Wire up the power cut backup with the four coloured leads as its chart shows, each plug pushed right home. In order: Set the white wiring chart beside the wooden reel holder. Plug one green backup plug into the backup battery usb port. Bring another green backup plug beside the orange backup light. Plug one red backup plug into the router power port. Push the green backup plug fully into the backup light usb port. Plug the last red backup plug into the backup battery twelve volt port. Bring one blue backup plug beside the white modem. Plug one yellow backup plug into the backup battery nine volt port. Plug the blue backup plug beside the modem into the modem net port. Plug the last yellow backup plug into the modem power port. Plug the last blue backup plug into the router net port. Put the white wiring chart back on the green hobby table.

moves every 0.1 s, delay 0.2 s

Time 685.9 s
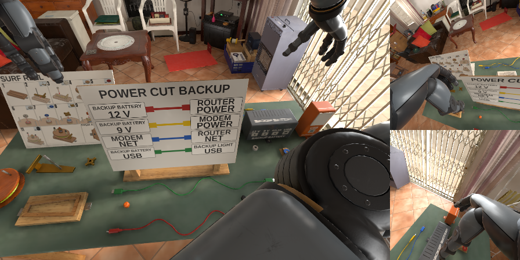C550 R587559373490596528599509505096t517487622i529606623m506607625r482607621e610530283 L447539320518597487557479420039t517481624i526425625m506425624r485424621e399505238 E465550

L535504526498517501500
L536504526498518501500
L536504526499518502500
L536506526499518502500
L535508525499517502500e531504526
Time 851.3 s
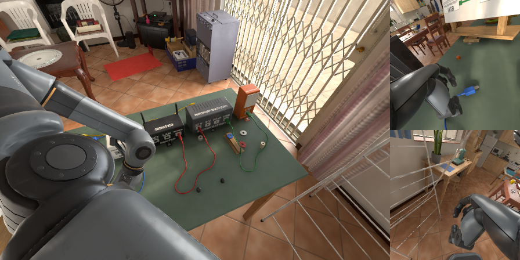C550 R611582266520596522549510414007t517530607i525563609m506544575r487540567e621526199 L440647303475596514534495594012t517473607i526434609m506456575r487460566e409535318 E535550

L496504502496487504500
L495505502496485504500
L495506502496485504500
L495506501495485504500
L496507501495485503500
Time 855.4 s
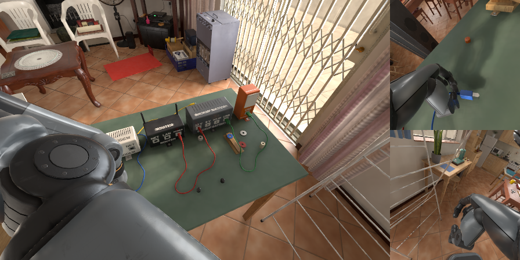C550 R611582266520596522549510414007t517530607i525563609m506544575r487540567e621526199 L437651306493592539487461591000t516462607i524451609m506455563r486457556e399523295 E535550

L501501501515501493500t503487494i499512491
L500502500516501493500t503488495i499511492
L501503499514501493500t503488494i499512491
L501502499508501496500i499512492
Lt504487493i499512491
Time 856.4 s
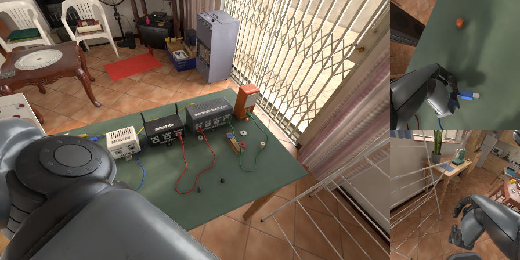C550 R611582266520596522549510414007t517530607i525563609m506544575r487540567e621526199 L438651307508575565482437575000t516463608i524452609m506455563r486457556e399519287 E535550

L497500497509500495500t502509501i502483500m500501510r500501507
L497501495t502511501i502481500m500501508r500501506
L495501495501499500500t502510500i502478502m500500505r500501505
L494499496500499500500t500504500i502476504m500500502
L493497497498499502500i502477504
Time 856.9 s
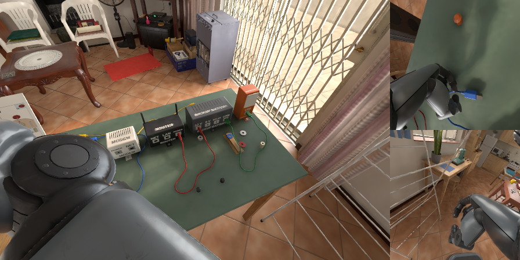C550 R611582266519596522549510414007t517530607i525563609m506544575r487540567e620526199 L438650305513568572478431569005t518473608i525447605m506457574r487460565e398518280 E535550

L493495500495500504500t500499500i502479504
L494495502490500506500i502482504
L497497504486500507500e515491530
L500498505485500508500i501494502e508497518
L500497505485500508500i500502501e504502512
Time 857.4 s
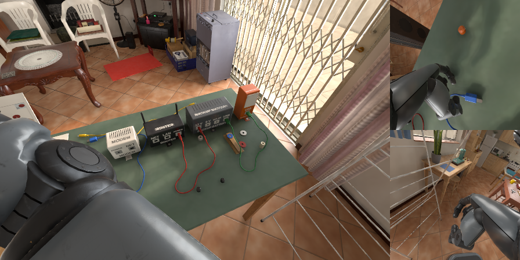C550 R611582266520596522549510414007t517530607i525563609m506544575r487540567e621526199 L436648304507580560483442580017t518473608i527422609m506456575r487460567e405512293 E535550

L501497502484500508500i499511500
L501497502483500509500i499512499
L502497503484500510500i499509499
L502498503484500510500t500499499
L502499502484500510500
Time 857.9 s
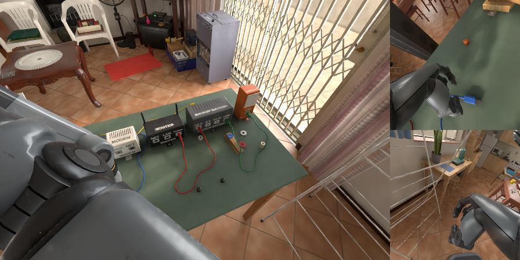C550 R611582266520596522549510414007t517530607i525563609m506544575r487540567e621526199 L437647305493594533491466594012t518473608i526433609m506457575r487460567e405516299 E535550

L502500501485500511500t499500500
L503501501485500511500
L503502502486500510500
L501502502491500507500
L500501501
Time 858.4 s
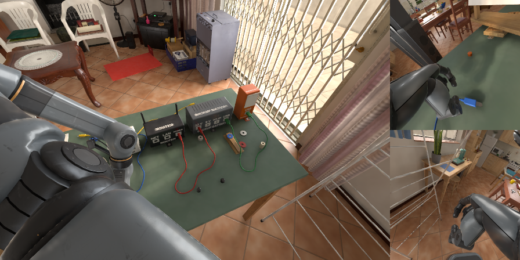C550 R611582266520596522549510414007t517530607i525563609m506544575r487540567e621526199 L437647304474596506495492600011t517473608i526434609m506457575r487460567e405529310 E535550

L500500499
hold
hold
hold
L498502503505502497500
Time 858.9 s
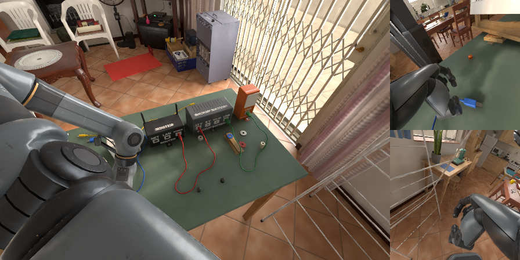C550 R611582266520596522549510414007t517530607i525563609m506544575r487540567e621526199 L437647305472596504496495600011t517473608i526434609m506457575r487460567e406531312 E535550

L496503505510504494500
L495503505512504492500
L496505504512504492500
L497507504512505492500
L497508503511505493500
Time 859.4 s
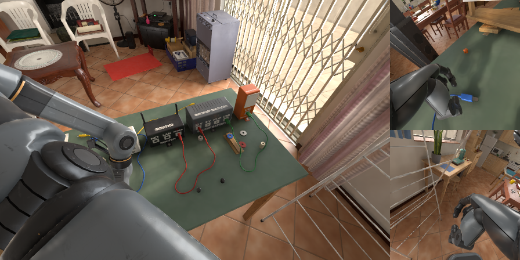C550 R611582266520596522549510414007t517530607i525563609m506544575r487540567e621526199 L436649307482596520500479598011t517473608i526434609m506457575r487460567e405525307 E535550

L498510502507503495500
L499510501503501497500
L500506501501500499500
L500503500
hold
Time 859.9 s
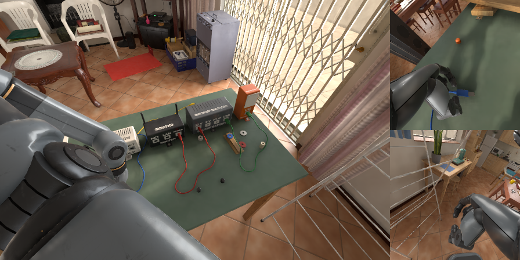C550 R611582266520596522549510414007t517530607i525563609m506544575r487540567e621526199 L435653309491594531502469595011t517473608i526435609m506457575r487460567e405524306 E535550

L500502501
Lt501498500i500502501
Lt501496500i500504501
Lt500496500
Lt500496500i500505500
Li500505500
Li499505500
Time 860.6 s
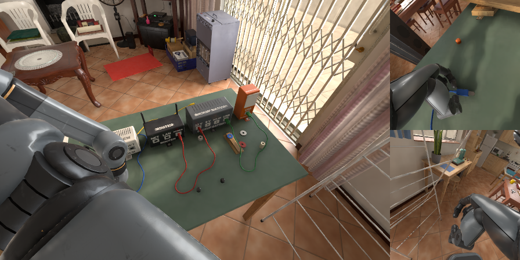C550 R611582266519596522549510414007t517530607i525563609m506544575r487540567e621526199 L435653309491595531502469595005t517470608i525439609m506457575r487460567e405524307 E535550

Lt500498500i500505500
Lt500497500i500499500
Lt500496500
Lt500495500
Lt500495500
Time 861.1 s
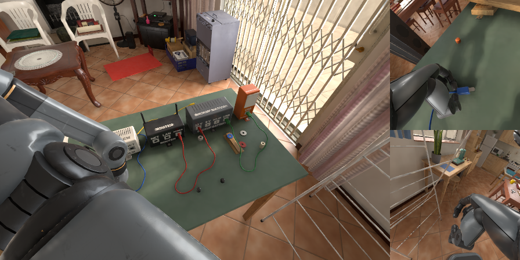C550 R611582266520596522549510414007t517530607i525563609m506544575r487540567e621526199 L435653309491594532502468595000t517466608i525444609m506457575r487460567e405524306 E535550

Lt500495500
Lt500495500
Lt501496497i500504498r500500499
Lt503487491i499513493m500500497r500500497
Lt503486491i499515492
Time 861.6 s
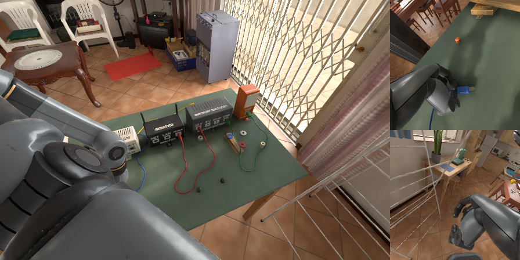C550 R611582266520596522549510414007t517530607i525563609m506544575r487540567e621526199 L435653309491594532502468595000t517460609i525443608m506457575r487460567e405524306 E535550

Lm500500497r500500497
L500503501m500500497r500500497
L500504501t504485491i499514491m500500497r500500497
L500504501i499514491m500500497
L500503501i499515490m500500497r500499498
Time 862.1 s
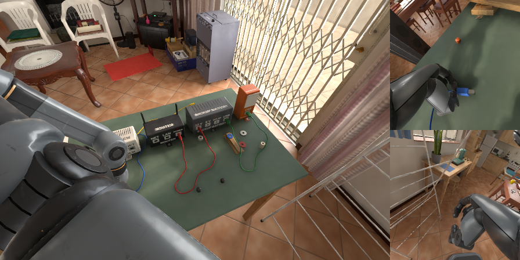C550 R611582266519596522549510414007t517530607i525563609m506544575r487540567e621526199 L435653309491594531502469595000t516459607i525445608m506456570r487460562e405525307 E535550

L502495502t505484490
L505486504500501500500
L509478505497506503500t505483490i499516489m500499499r500499498
L513474507493511506500t505482489i499517488m500499499
L517476508491513508500
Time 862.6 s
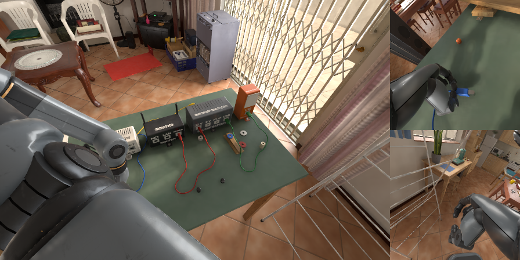C550 R611582266520596522549509414007t517530607i525563609m506544575r487540567e621526199 L437649309491595531504470595000t516459607i525445608m506456567r487459560e405522305 E535550

L519478510491514509500
L521481512492514510500t505485491i499515490m500500499
L523483513492514511500t504488493i499512492
L525487513492514511500t504491495i499510494m500500501r500500501
L527492513493514511500t503494497i499507496m500501502r500500502
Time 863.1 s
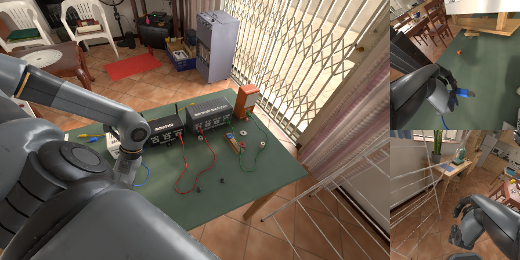C550 R611582266520596522549510414007t517530607i525563609m506544575r487540567e621526199 L446637314482597519531487594000t515458607i525446609m506455566r487458558e407531313 E535550

L528499513494514512500t503497499i500504498m500501503r500501503e526543536
L528505513494514512500e534544536
L527511512495514512500t503497499m500500503r500501503e537543530
L525516510496514512500e541541525
L523518509497514512500t503495497i500505497m500500502e546533522
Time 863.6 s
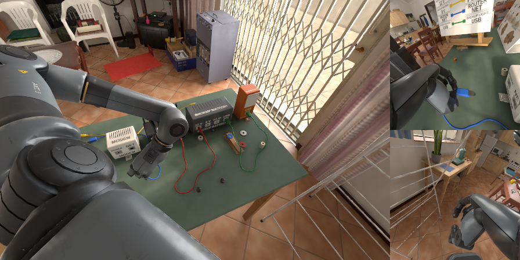C550 R611582266520596522549510414007t517530607i525563609m506544575r487540567e621526199 L460636320467593514555508583000t515459607i525445609m506456568r487459561e422554331 E535550

L521521508497514512500e550523520
L518522507498513511500t503494497i500506497e548519515
L514523506499512509500e543515510
L509521503499507505500t503493496i500507496m500500499r500500499e532509506
L505518502e521502504
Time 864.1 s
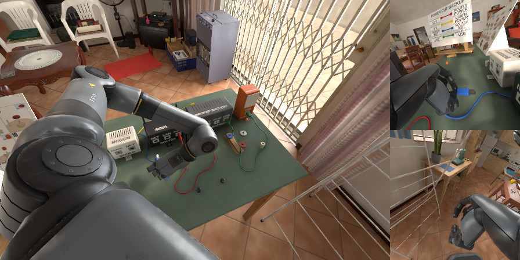C550 R611582266520596522549510414007t517530607i525563609m506544575r487540567e620526199 L471646325451585519571526566000t516459607i525445609m506456571r487460563e446567339 E535550

L502511501t503491496i499509495
hold
Lt503490495i499510494m500500499r500499499
hold
L500499500t503489494i499511493
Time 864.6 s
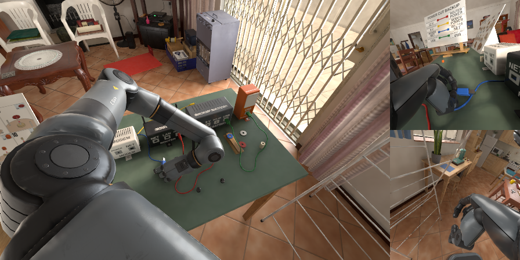C550 R611582266520596522549510414007t517530607i525563609m506544575r487540567e621526199 L473652326449584521572529563000t516459608i525445609m506456570r487459562e452568340 E535550

L500490500t504488493i499512492e501492502
L501480500500499500500e502479505
L503472502501495499500e499472505
L506467503501490498500t504487492i499513491m500500499r500500499e497468504
L511465505500488497500e499467503
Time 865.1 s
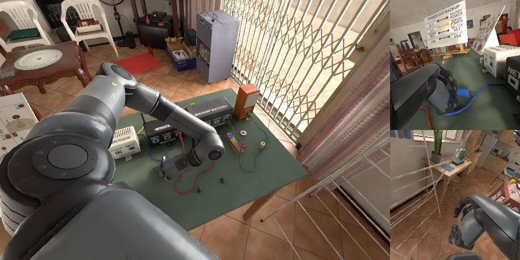C550 R611582266520596522549510414007t517530607i525563609m506544575r487540567e621526199 L473647326449584520572528564000t515458608i525446609m506456569r487459561e452560342 E535550

L515467507500488497500t505485491i499514490e501469502
Re499498500 L520469510501487497500e502476501
L523473512501487498500t505488493i499512492m500499499r500500499
L523477512501488498500t504491495i499510494
L520482510500491498500t504494497i500507496m500500501r500500501
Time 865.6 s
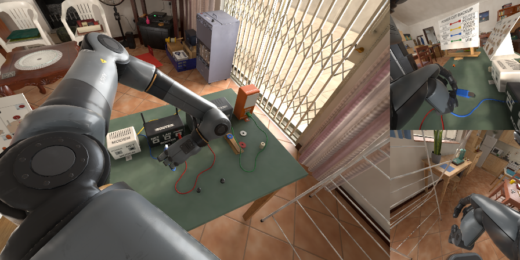C550 R611582266520596522549509414007t517530607i525563609m506544575r487540567e620525199 L481629330451586511557523579000t514458607i525446609m506456568r487459560e452546343 E535550

L511490506500495498500t504496498i500504497
Lm500501503r500501503
hold
hold
Lt503494497i500506497
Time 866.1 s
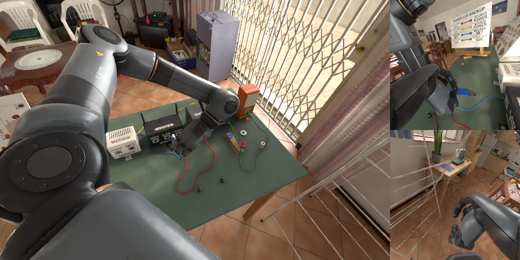C550 R611582266520596522549510414007t517530607i525563609m506544575r487540567e620525199 L488623333452588505549521585000t515459608i525445609m506457570r487459562e453545343 E535550

hold
Lt503493497i499508496
hold
Lt503492496i499508495
L498507499500506502500e507499501
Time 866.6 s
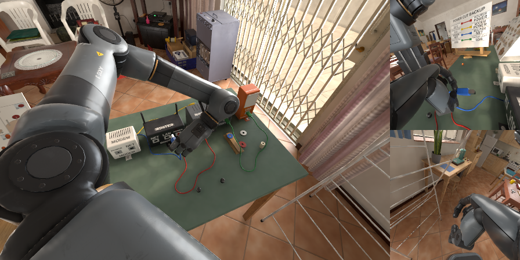C550 R611582266520596522549510414007t517530607i525563609m506544575r487540567e620525199 L488623333452588505549521585000t515459608i525446610m506457570r487460563e453545343 E535550

L495515498499513503500t503490495i499510494m500499499r500499499e517499502
L493518498499517503500e520502502
L492518498499518503500t504489494i499511493e516503502
Re501501501 L492519497499518504500
L492519497499518504500t504488493i499512492m500500499r500500499
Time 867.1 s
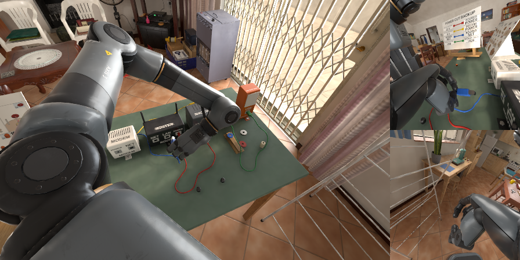C550 R611581266520596522549510414007t517530607i525563609m506544575r487540567e620525199 L486629332451586514563524574000t515459608i525446610m506456569r487459562e460545343 E535550

L493519497500518503500
L494519498500518503500t505487492i499513491
L493520497500517504500
L493519497501517504500t505486492i499514491m500500499r500500499
L493520498501513502500
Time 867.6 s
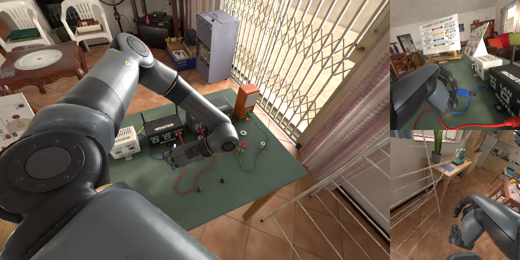C550 R611582266520596522549510414007t517530607i525563609m506544575r487540567e621526199 L482640332452583529582530549000t515458608i525446610m506456569r487459561e468552343 E535550

L495521499500507501500t505485491i499515490
L496520499500503500500t505487492i499513491
L498517499500501500500t504490494i499510493
L499510500t504493497i499507496m500500501r500500501
Lt504496498i500505497m500500502
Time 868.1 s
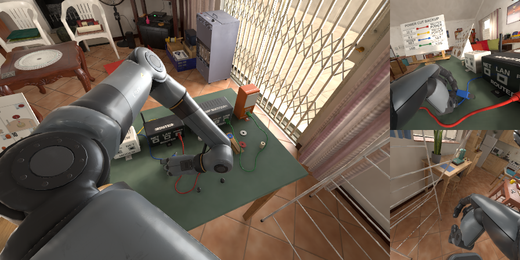C550 R611582266520596522549510414007t517530607i525563609m506544575r487540567e621526199 L479650331455581538588533535000t514458607i524446610m506456568r487459560e473558342 E535550

L500502500r500501502
hold
Lm500500502r500500502
L496491499
L491478497
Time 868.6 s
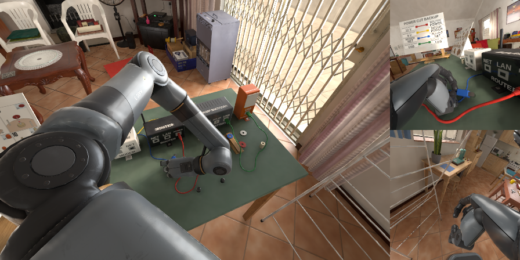C550 R611582266520596522549510414007t517530607i525563609m506544575r487540567e621526199 L479652331455581538588532535000t514458608i525446610m506456570r487460562e473559342 E535550

L486469497500496500500
L483465497500491500500
L478465497500487501500t504494497i500506496
L474468498500486501500
L470473500500487500500t504493496i499507495m500500499e462474494
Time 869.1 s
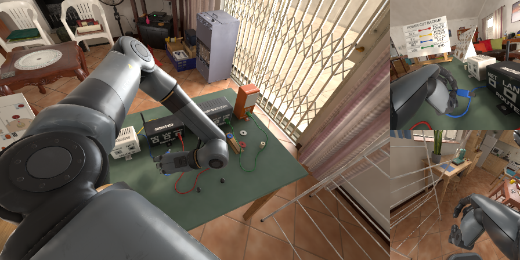C550 R611582266519596522549510414007t517530607i525563609m506544575r487540567e621526199 L472638330453581534585532542000t514458608i525446610m506456571r487459563e460547344 E535550

L467477501500487501500e461476491
L464481502500487501500t504491496i499509495r500500499
L461486503500487501500i499509494m500500499
L460490508500487500500m500500498r500500498
L461493512500487500500t504494497i500506496r500500498
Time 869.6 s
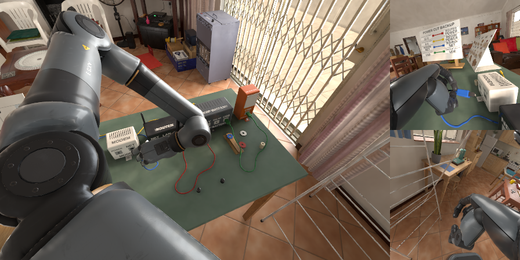C550 R611582266519596522549510414007t517530607i525563609m506544575r487540567e621526199 L454625330446581521572532562000t514458608i525446610m506456570r487459563e438536338 E535550

L464497518500487501500t504495498i500505497r500500499
L468501523500487501500m500500501
L475504525500490501500r500500501
L482506524500494500500i500506496
L487506521t504494497
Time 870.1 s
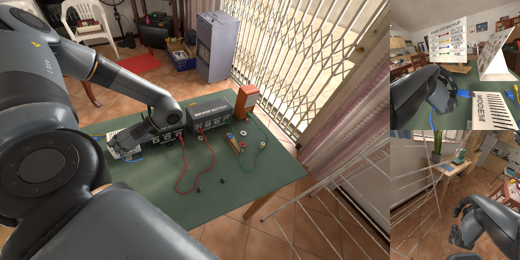C550 R611582266520596522549510414007t517530607i525563609m506544575r487540567e621526199 L435624339442581507555532577000t514458608i525446610m506456569r487459561e424534330 E535550

L491505517i500507496m500500499
L495504511t504493496
Lt504492496i499508495r500500499
Li499509494
Lt504491495m500500499
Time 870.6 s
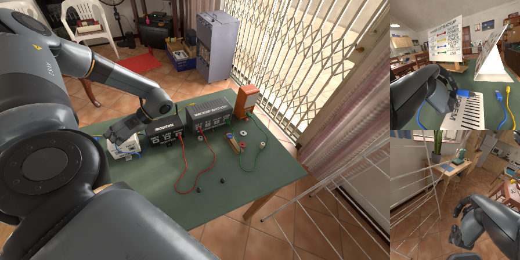C550 R611582266520596522549510414007t517530607i525563609m506544575r487540567e621526199 L430627348442581505552533579000t514458608i525446610m506456569r487459562e425535331 E535550

hold
L501503500500500501500t504490494i499510493m500500499r500500499
L501507500500500502500
L500509500499500502500t505489494i499511493m500500499r500499499
L500509500499500502500t504492496i499509495r500499499
